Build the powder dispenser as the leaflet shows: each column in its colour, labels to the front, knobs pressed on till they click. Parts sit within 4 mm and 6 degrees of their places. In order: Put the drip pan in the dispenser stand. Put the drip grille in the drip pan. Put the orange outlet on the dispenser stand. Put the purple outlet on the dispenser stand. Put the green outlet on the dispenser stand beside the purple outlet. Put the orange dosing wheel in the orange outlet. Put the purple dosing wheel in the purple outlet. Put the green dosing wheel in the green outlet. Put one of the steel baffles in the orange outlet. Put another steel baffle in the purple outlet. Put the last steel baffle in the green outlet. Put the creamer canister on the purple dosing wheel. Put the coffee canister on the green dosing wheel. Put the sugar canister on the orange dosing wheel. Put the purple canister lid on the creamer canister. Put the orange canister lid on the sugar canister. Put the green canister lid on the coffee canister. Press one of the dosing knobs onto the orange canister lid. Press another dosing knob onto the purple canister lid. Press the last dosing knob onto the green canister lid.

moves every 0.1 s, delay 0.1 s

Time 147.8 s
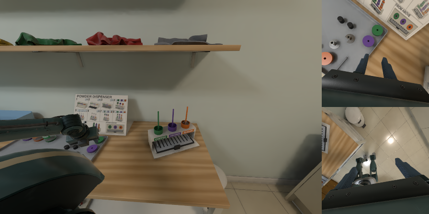C526 R604514271500600500583500444110e603487201 L405605356480587546592500540038e380526273 E534527

L446521489500484500500e499499489
L446521489500483500500e499501493
L445521489500483500500e499503496
L446520489500484500500e499505498
L451520490500485500500
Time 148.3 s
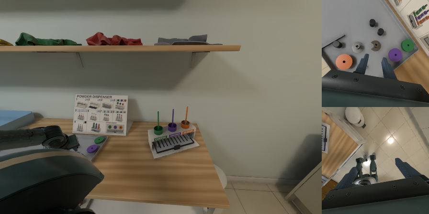C526 R604515271500600500583500444110e603487201 L377616350468587538576500565038e379526268 E534527

L457518492500487500500
L467514494500490501500
L477509496499493501500
L489504498
L496501499500499500500
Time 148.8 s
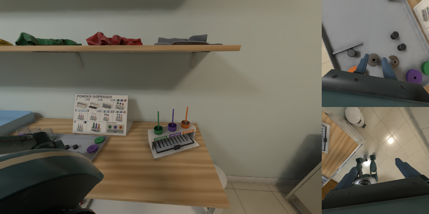C526 R604514271500600500583500444110e603487201 L359623347461587531563500578038e379529270 E534527

hold
hold
hold
L502511500
L503520500e499511508
L503522501e499512509
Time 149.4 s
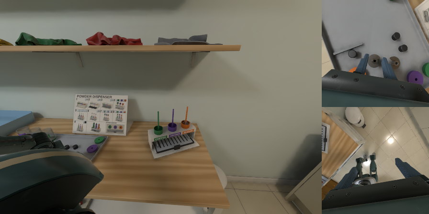C526 R604514271500600500583500444110e603487201 L358625346461587531562500578038e379529271 E534527

L501517501e499510506
L500509500e500504506
L500503500e500501502
hold
L500500500500500500470
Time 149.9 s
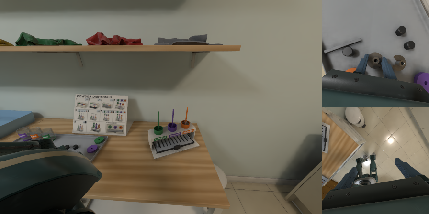C526 R604514271500600500583500444110e603487201 L359632347461587531563500578038e379533274 E534527

hold
hold
hold
hold
hold
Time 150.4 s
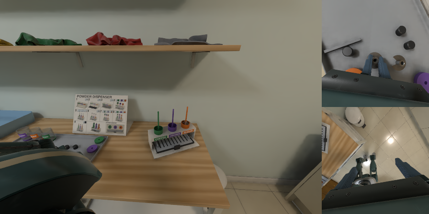C526 R604514271500600500583500444110e603487201 L359632347461587531563500578017e378533274 E534527

L500499500
L500494500
L500489500
L500482500
L501479500
L500483500
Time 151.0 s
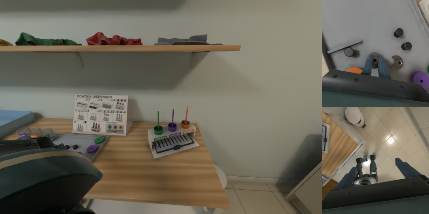C526 R604514271500600500583500444110e603487201 L359628347461587531563500578017e379531273 E534527

L500491500
L500497500
hold
hold
L512493505e500501500
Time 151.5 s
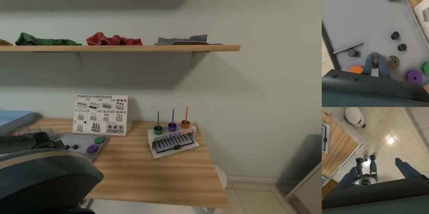C526 R604514271500600500583500444110e603487201 L359623347461587531563500578017e379528271 E534527

L526487511e500502502
L538481517e500502506
L543479519e501502513
L546478520e501502515
L546478520e502507520
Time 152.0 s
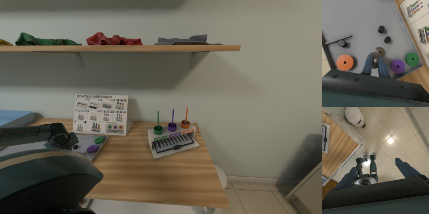C526 R604514271500600500583500445110e603487201 L376615354461587531563500578017e379529273 E534527

L547478520
L547478519
L547478519
L547477519
L547477519
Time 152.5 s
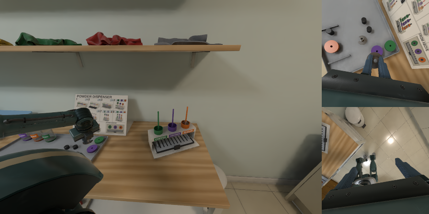C526 R604514271500600500583500444110e603487201 L400603364461586531563500578017e381533285 E534527

L547477519500501499500
L547477519500506499500
L548478519500511500500
L548478519500515500500
L549477519500516500500
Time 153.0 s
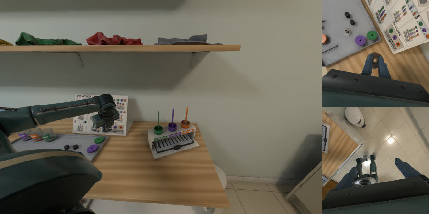C526 R604514271500600500583500444110e603487201 L425591374465587535570500571017e387539303 E534527

L549477518500517500500
L549477517500517500500
L550477517501517500500
L550477516501517500500e528504529
L550477515500517500500e530500528
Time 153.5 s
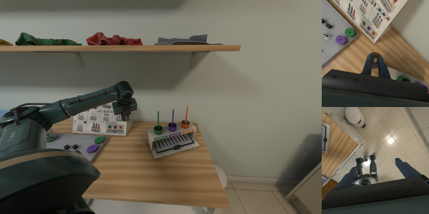C526 R604514271500600500583500444110e603487201 L451579383477587544588500547017e399545318 E534527

L551477514500517500500
L551477513500516500500
L550477512501516500500
L545480509501515500500
L540485507501513500500
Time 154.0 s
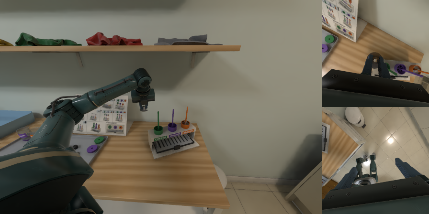C526 R604515271500600500583500444110e603487201 L477568390490587549598500519017e416545332 E534527

L541491506500513500500
L544498504500514500500
L545503501500514499500
L543506498501514499500
L534506496500511500500
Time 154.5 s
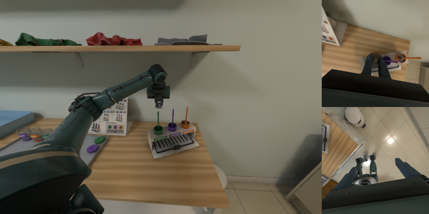C526 R604515271500600500583500444110e603487201 L499565392503587550600500494017e431544339 E534527

L523505495500508500500
L512502497
hold
hold
hold
hold
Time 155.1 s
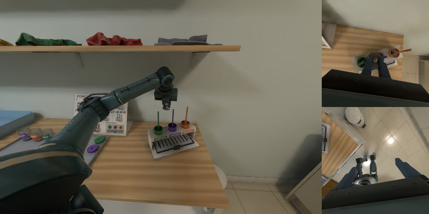C526 R604515271500600500583500444110e603487201 L508567390508587549599500485017e437545340 E534527

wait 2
L509500503e507496502
L518501506
L523501506
L521501506
L514503504
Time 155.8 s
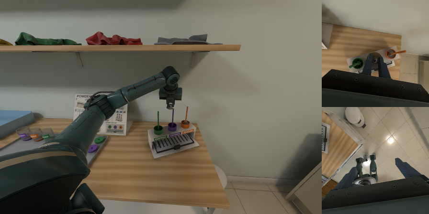C526 R604514271500600500583500444110e603487201 L515567392507587549599500485017e442544341 E534527

L507505503
L503506501
L501506500
L500506500
L499506500
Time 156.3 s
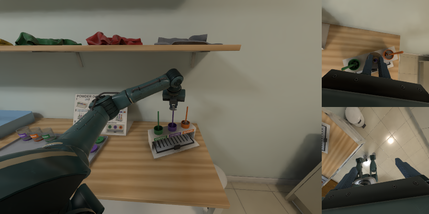C526 R604514271500600500583500444110e603487201 L518570393508587549599500485017e446544342 E534527

L500504500
L500502500
hold
hold
L500512500
L500525500
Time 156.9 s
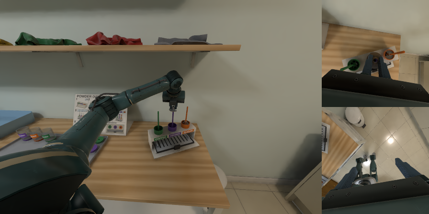C526 R604514271500600500583500444110e603487201 L518571393508587549599500485017e446545342 E534527

L500538500
L500542501
L500541500
L500535500
L500527500
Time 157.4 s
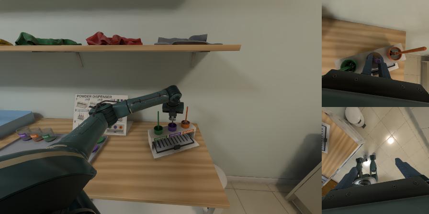C526 R604514271500600500583500444110e603487201 L518589394508587549599500485017e444553341 E534527

L500520500
L500513500
L500509500
L500507500
L500507500
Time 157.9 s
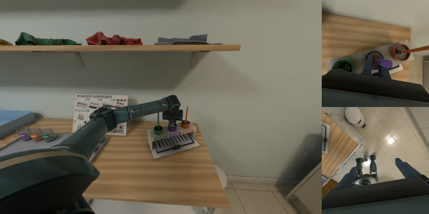C526 R604514271500600500583500444110e603487201 L518599394508587549599500485017e443557340 E534527

L500507500
L500506500
L500506500
L500505500
L500503500
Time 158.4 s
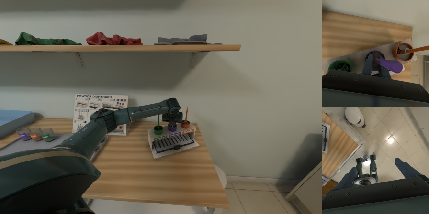C526 R604514271500600500583500444110e603487201 L518603394508587549599500485017e443558340 E534527

hold
hold
L500500500
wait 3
L500500500500500500510
L500500500500500500507
hold
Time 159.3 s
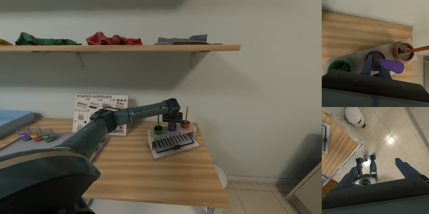C526 R604514271500600500583500444110e603487201 L518603394508587549599500485023e443558340 E534527

hold
L500497499
L499487495
L497481489
L494485483
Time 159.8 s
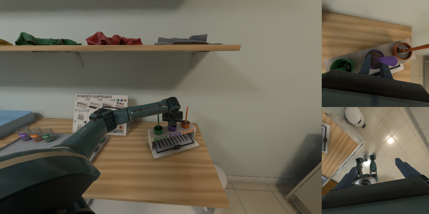C526 R604514271500600500583500444110e603487201 L518599392508587549599500485024e443558340 E534527

L487493476
L477496469
L467498465500500500514
L461499467
L456502472
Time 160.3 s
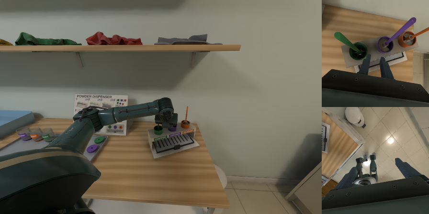C526 R604514271500600500583500444110e603487201 L506596378508586550599500484032e430556337 E534527

L454507477
L451511480
L449512483
L447512486
L446512488
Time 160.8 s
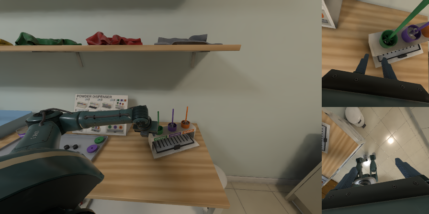C526 R604514271500600500583500444110e603487201 L481600367508586550599500485038e406551324 E534527

L446512490500497501500
L445512492500492501500
L444512494500488500500
L443512496499486500500e481479465
L443512496499485500500e485482467
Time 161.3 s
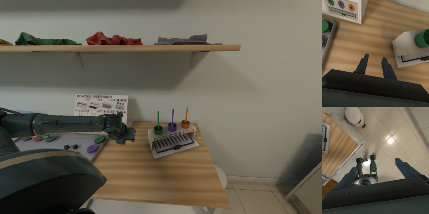C526 R604514271500600500583500444110e603487201 L452606362502586550600500497038e388538304 E534527

L443512497500484500500
L442512498500484500500
L443511500500484500500
L443512500500484500500
L443512500500484500500e496493483
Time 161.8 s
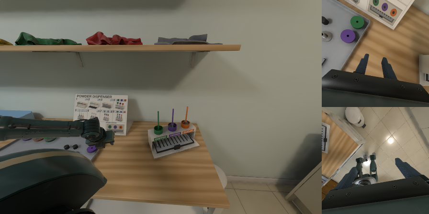C526 R604514271500600500583500444110e603486201 L423612361488587548597500525038e382529289 E534527

L443512500500484501500e497496487
L443511501500485500500e498498490
L443511502500485500500
L444511502500484500500
L446511502500485500500
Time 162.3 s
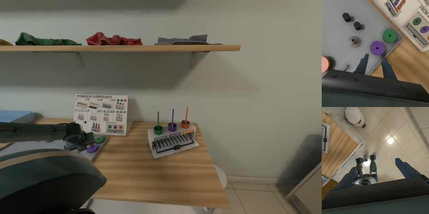C526 R604514271500600500583500444110e603487201 L393619361475587543586500551038e381526282 E534527

L450510502500486500500
L457509502500488501500e500505504
L469507502500491501500
L481504502500495500500
L491502500500497500500
